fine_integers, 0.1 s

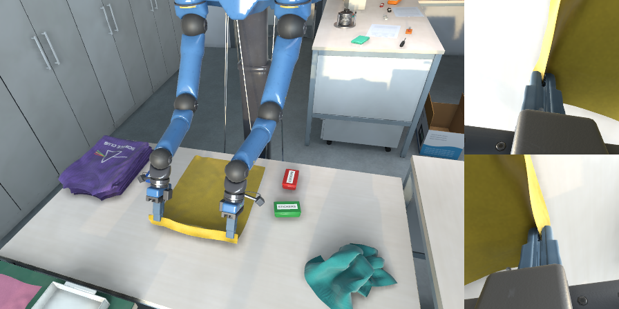R 770 -135 848, 49 0 -87, 87 0 49, 2. L 769 149 847, 49 0 -87, -87 0 -49, 2. Base. Camera 1349 424 1713, -72 -30 -63, -32 94 -8
77011,-13542,84821,19318,19304,5098,245,76863,14892,84732,-19311,19321,-5104,248,0,0,0

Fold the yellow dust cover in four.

76924,-13545,85035,19312,19298,5106,0,76778,14888,84952,-19304,19316,-5114,0,8,-18,-2
